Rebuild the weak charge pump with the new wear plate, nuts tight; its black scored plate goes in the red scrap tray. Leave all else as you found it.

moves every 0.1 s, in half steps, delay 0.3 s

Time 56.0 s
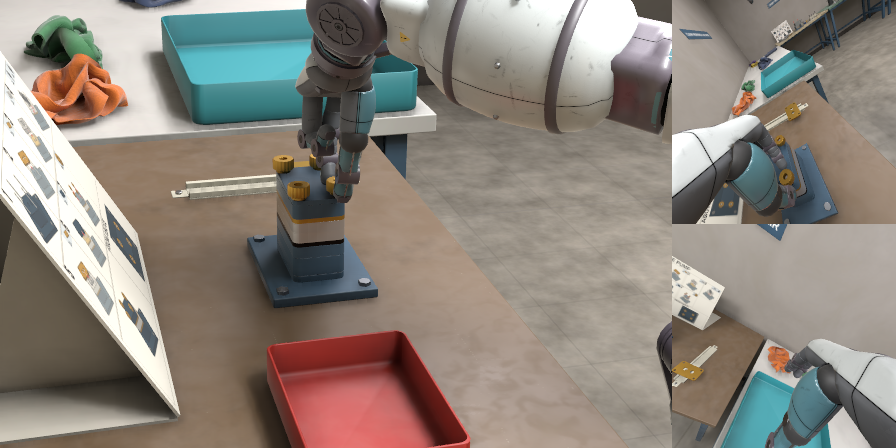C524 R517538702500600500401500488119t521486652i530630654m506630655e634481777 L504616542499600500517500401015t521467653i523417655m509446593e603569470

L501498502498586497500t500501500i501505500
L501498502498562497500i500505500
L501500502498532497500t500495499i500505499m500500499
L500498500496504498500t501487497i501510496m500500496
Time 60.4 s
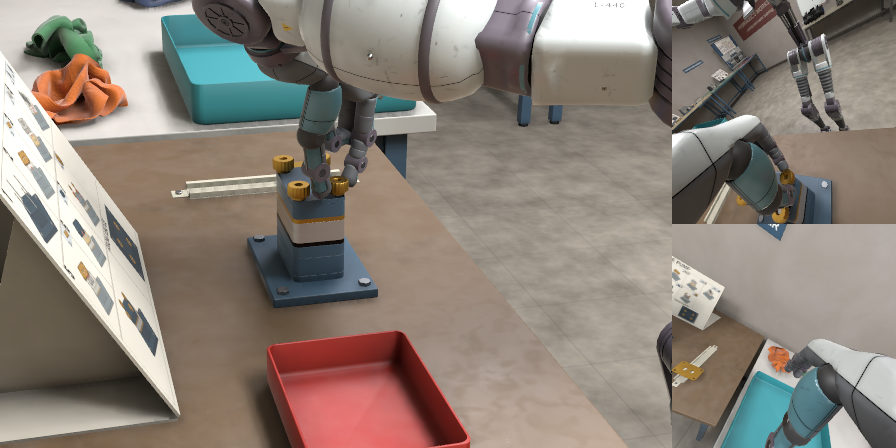C524 R517538702500600500401500488119t521486652i530630654m506630655e634481777 L504616543500600500441500419012t521466653i524423655m509445592e587565481

L499498496502406503500m500500496
L499498496501406504500m500500496
L500498497502408503500m500500496
L500498497502410503500m500500496
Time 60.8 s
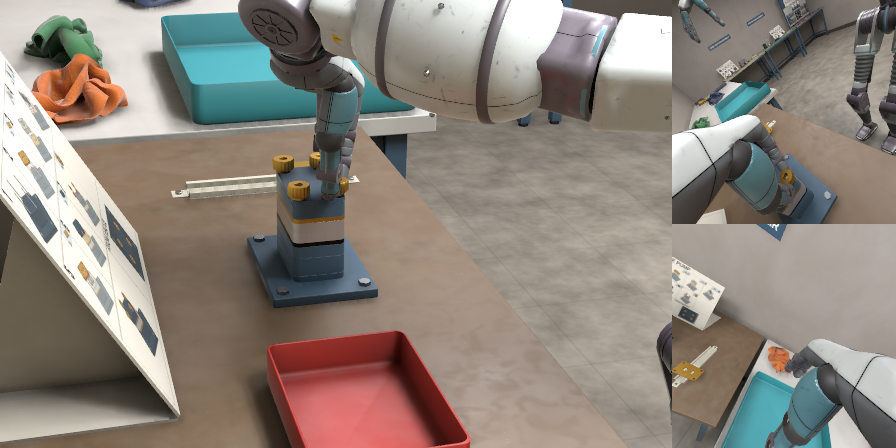C524 R517539702500600499401500488119t521486652i530630654m506630655e634481778 L503616543501600499499499400008t520463653i524424654m509445589e601569471

L502498499502410503500m500500496e563538489
L502498499501410504500e557578521
L502498499500418503500t501493498i501507498m500500499e543578530
L502498499500432503500t501500500i500499500m500500502
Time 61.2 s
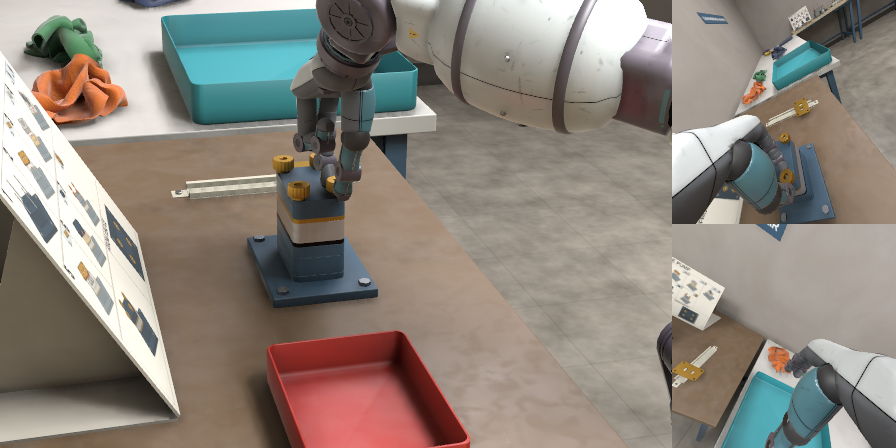C524 R517538702500600499401500488119t521486652i530630654m506630655e634481778 L503616542501600499560499420008t520463653i524424654m509445584e614572465

L500498500500456503500t501501500
Lm500500502
Lt501501500i500499500
L500500500498498501500
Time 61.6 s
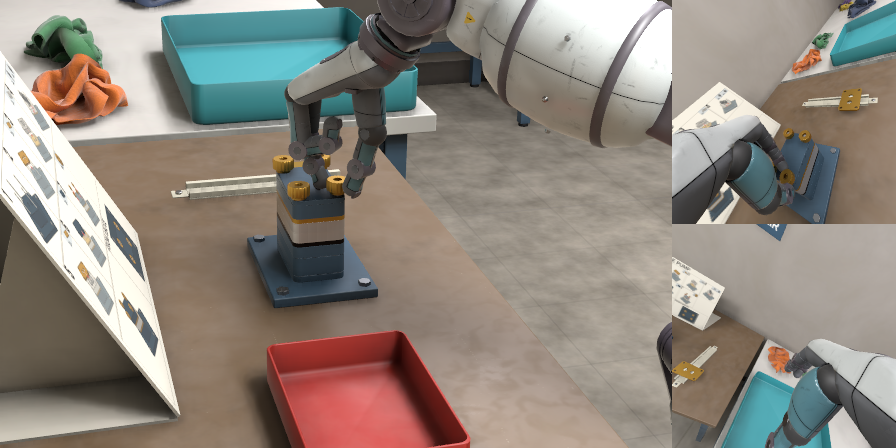C524 R517538702500600500401500488119t521486652i530630654m506630655e634481777 L503616542501600501590499457009t520464653i524423654m509445583e620582469

Lt500502500i499497500
Lt500502500
Li500499500
L500500500500516500500t501500500i500498500m500500503
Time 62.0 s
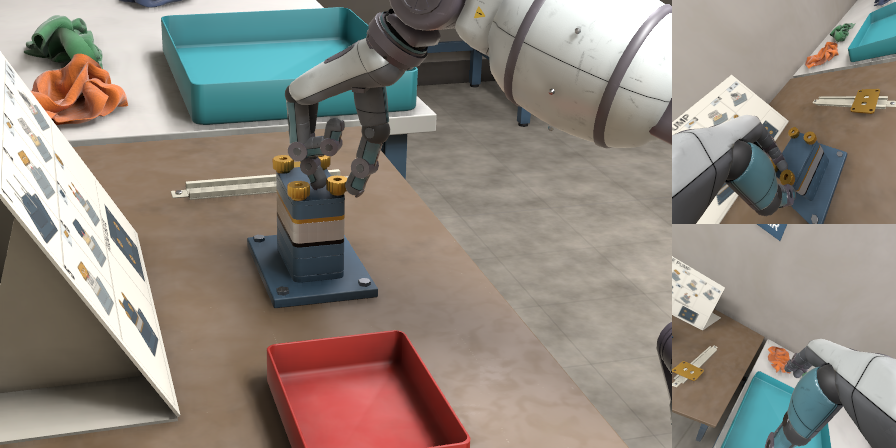C524 R517538702500600500401500488119t521486652i530630654m506630655e634481777 L503616542500600500594500465012t520466653i524422655m509445584e621584469

L500500500499542498500
L497500500500564500500i500498500m500499504
L498500501502580499500m500500503
L498500501502588499500
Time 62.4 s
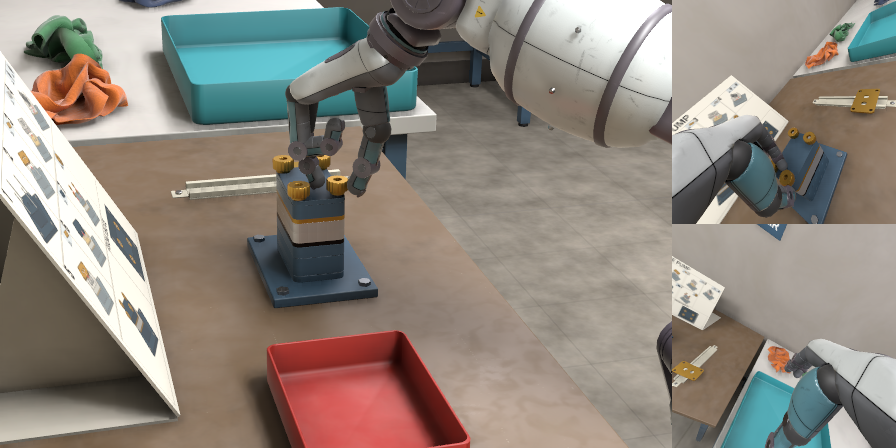C524 R517538702500600500401500488119t521486652i530630654m506630655e634481777 L503616542500600500591500459015t521467653i523419655m509445586e620582468

L498498501502594499500i499499500m499500502
L500500503502598499500m499500502
L501500504500602497500m500500502
L500498503500606497500t500499500i500501500m500501502
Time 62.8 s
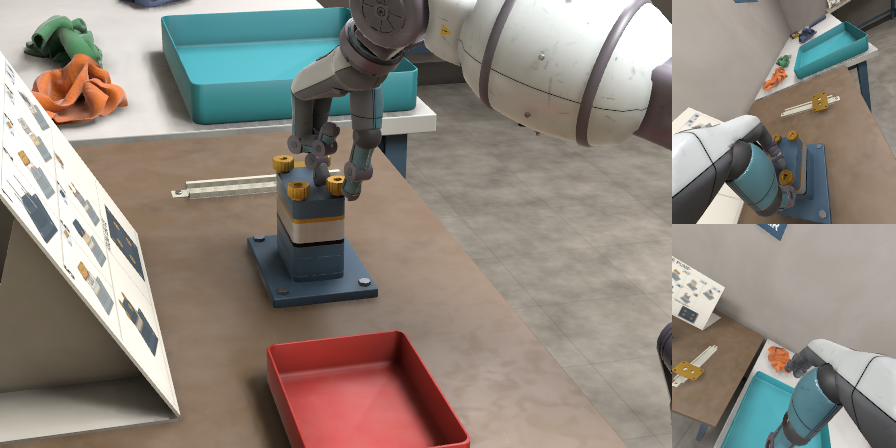C524 R517538702500600500401500488119t521486652i530630654m506630655e634481777 L503616542499600499554500416015t521467653i523417655m509445590e612577469

L500498503500608497500t500496500i500504500
L501498504498606497500m500500501
L502498503498592497500t500496500i500504500e420460547
L501498502498570497500t500501500i500504500e436442525
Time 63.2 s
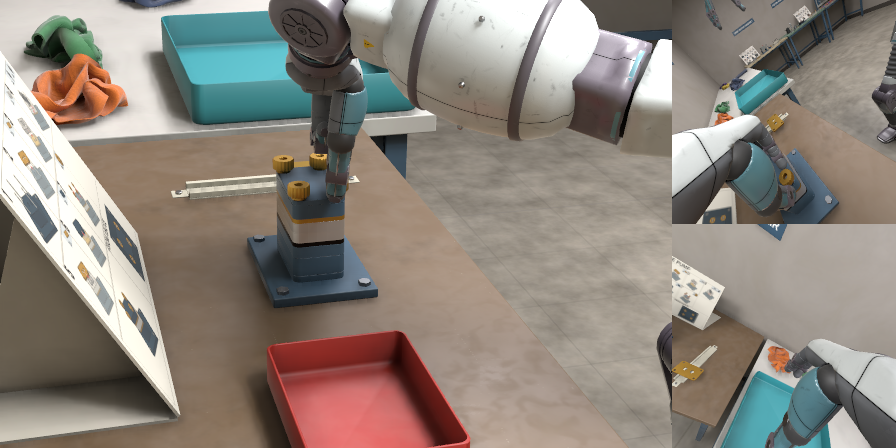C524 R517538702500600500401500488119t521486652i530630654m506630655e634481777 L503616543498600501484500401015t521467653i523417655m508446592e596574478

L500498500498540497500i500504500e461446505
L501500502499512498500t500499500i500501500
L502502499499484498500t501493499i501506498m500500499e507492487
L500500497499462498500t502486497i502511496m500501496
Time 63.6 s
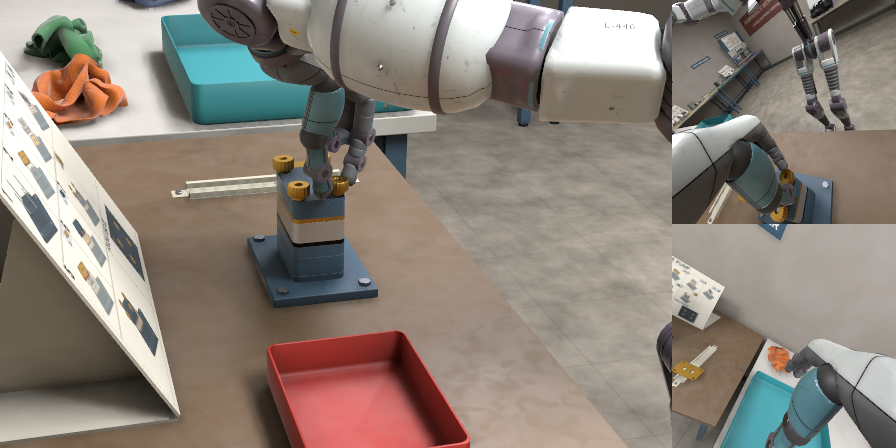C524 R517539702500600500401500488119t521486652i530630654m506630655e634481777 L504616543499600501435500424010t521464653i523421655m509446593e585567484

L498498497500438500500t502483495i502514495
L500500497501420502500m500500496
L500498497501408502500t503484496i502514496m500500496
L500498497501406502500t504485496m500500496
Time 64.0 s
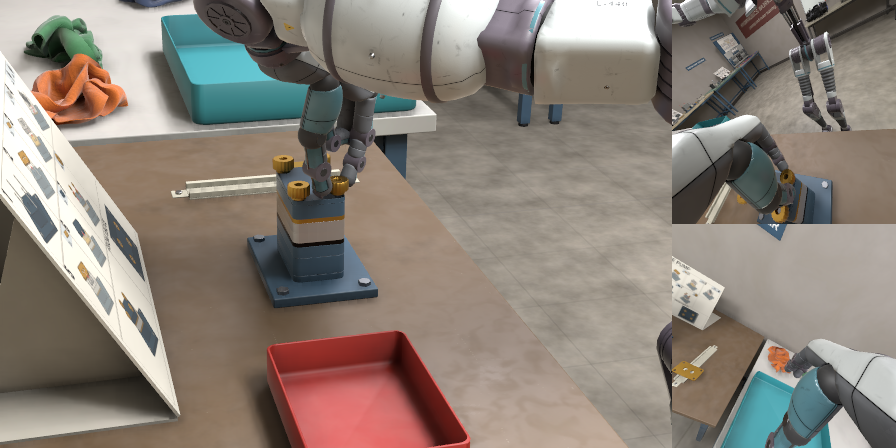C524 R517538702500600500401500488119t521486652i530630654m506630655e634481777 L504616543500600500440500420008t520464653i524424654m509446591e585564482

L500498497501406502500m500500496
L500498497502408503500
L500498497502408503500m500500496
L502498499502408503500e571536480
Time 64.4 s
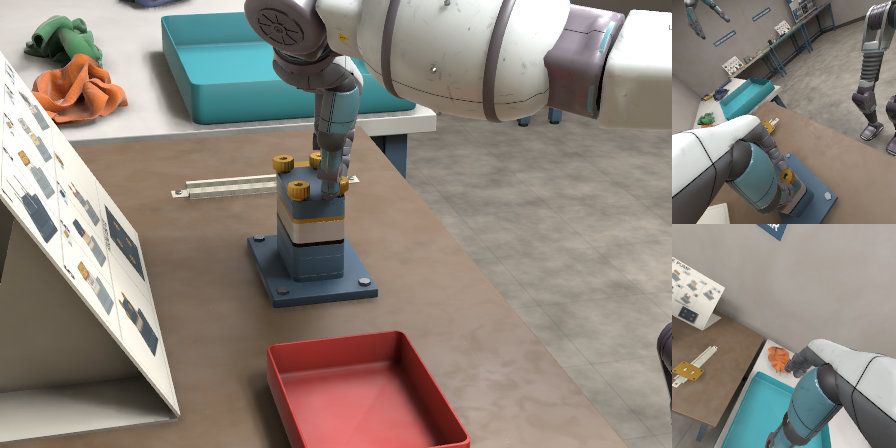C524 R517538702500600499401500488119t521486652i530630654m506630655e634481778 L503616543501600499504499400007t519463653i524424654m509446585e602567469

L502498499501408504500m500500497e566576510
L502498499501412504500t504487497i502511497m500499498e554580524
L502498499500424503500t502495499i501504499m500499500
L500498500500440503500t501500500i500499500m500500502
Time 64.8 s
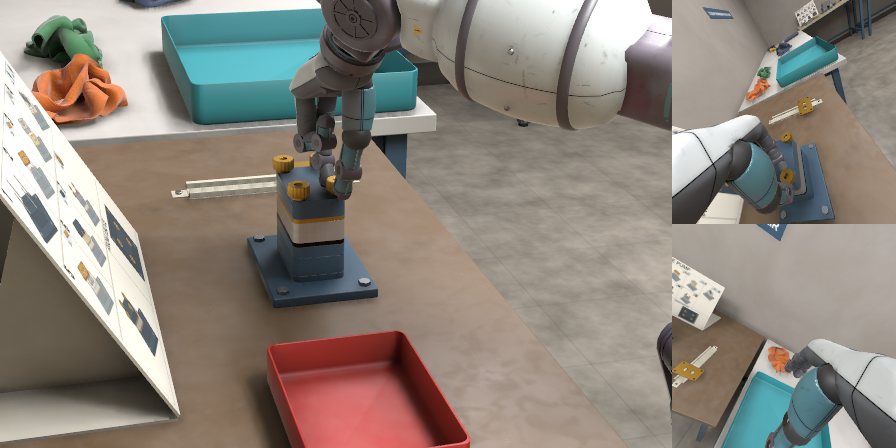C524 R517538702500600499401500488119t521486652i530630654m506630655e634481778 L503616542501600500564499423007t520463653i524424654m509446581e616575466

L500498500500464503500t500501500
Li500499500
L500498503498496501500t501500500i500499500
Lt501502500i499497500
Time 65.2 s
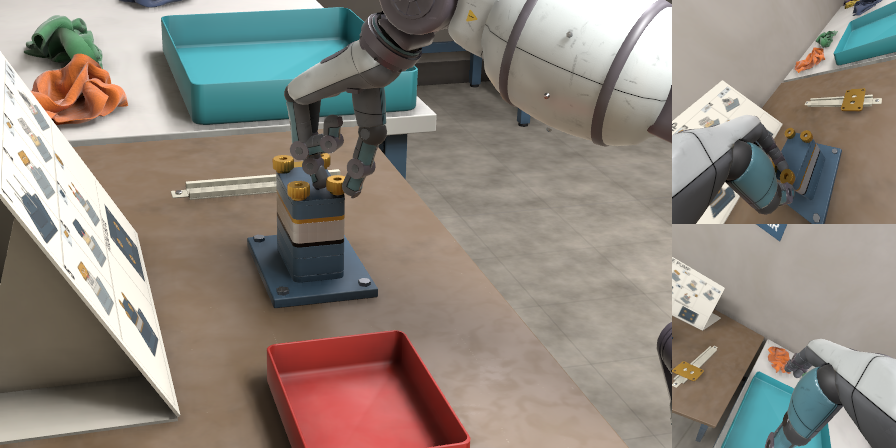C524 R517538702500600500401500488119t521486652i530630654m506630655e634481777 L503616542501600501591500459009t519464653i524423655m509445581e620582468

L500500500t501503500
hold
hold
L500500500500526500500t501499500i500498500m500502504
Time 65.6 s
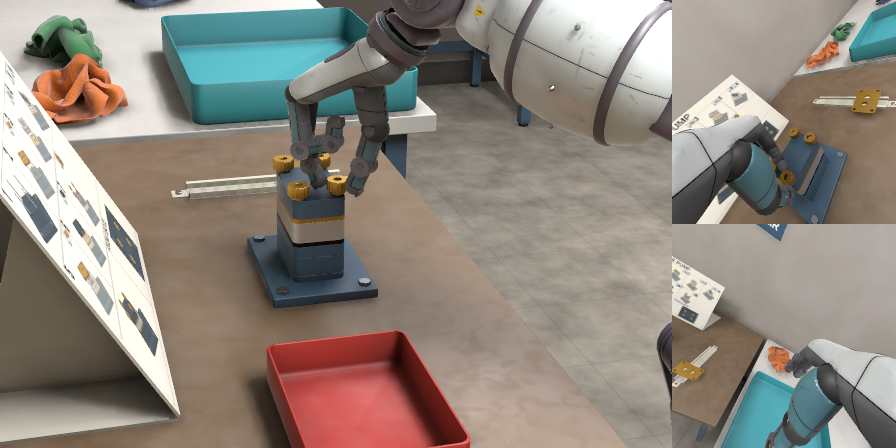C524 R517538702500600500401500488119t521486652i530630654m506630655e634481777 L503615542500600500594500466013t519466653i523420655m509446582e620583469

L498500501500554500500t501499500m500503505
L498500501500574500500i500498500m500500508
L498502501500584500500t501500500m500498505
L498500501502590499500m500498504
